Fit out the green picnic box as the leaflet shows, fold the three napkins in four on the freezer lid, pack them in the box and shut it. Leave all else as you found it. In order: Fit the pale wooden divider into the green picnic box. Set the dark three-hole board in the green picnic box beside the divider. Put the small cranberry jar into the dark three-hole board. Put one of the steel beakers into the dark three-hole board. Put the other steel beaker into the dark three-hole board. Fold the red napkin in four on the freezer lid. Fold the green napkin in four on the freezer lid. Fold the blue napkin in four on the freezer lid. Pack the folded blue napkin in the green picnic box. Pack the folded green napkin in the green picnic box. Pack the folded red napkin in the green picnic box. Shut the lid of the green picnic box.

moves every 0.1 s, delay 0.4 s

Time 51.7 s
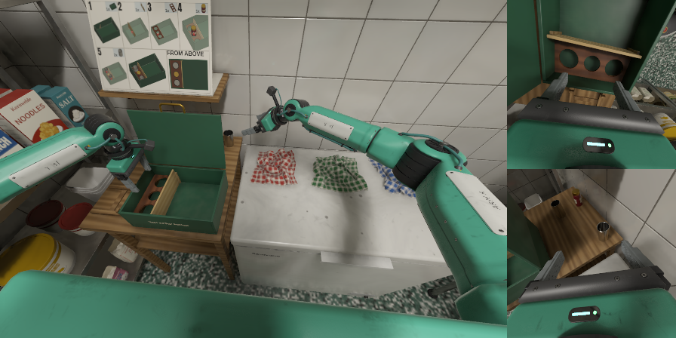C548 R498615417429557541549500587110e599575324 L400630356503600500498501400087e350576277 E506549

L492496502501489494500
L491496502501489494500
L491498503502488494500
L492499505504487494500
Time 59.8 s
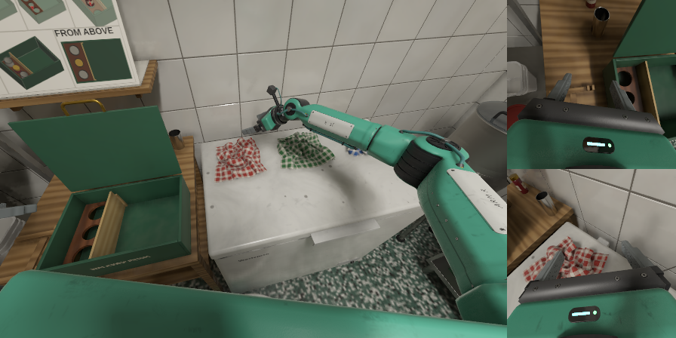C548 R499614417429557541549500587110e599574325 L349605312501577564600500499074e361514199 E506549

Le496523490
Le496525490
L501499499500500501500e496528491
L501498500e497527490
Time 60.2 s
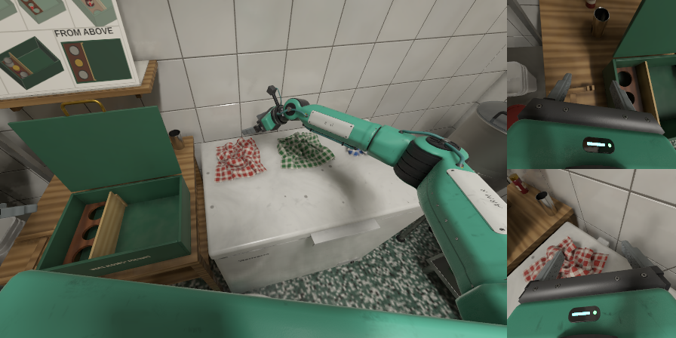C548 R499614417429557541549500587110e599574325 L349605312501577564600500499074e361516198 E506549

Le497530493
Le498526492
hold
hold
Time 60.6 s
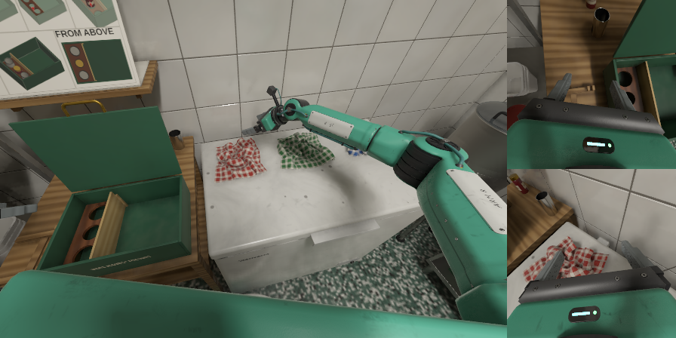C548 R499615417429557541549500587110e599574325 L349605313501577564600500499074e360528192 E506549

hold
E509497
E532488
E564477
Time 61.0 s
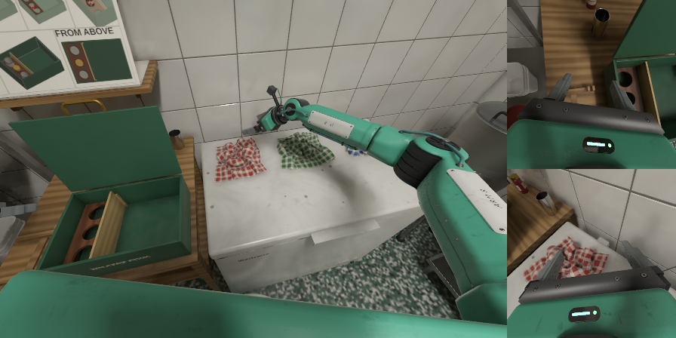C548 R499614417429557541549500587110e599574325 L349605313501577564600500499074e360537189 E506549

E594466
E612460
E613460
E595466
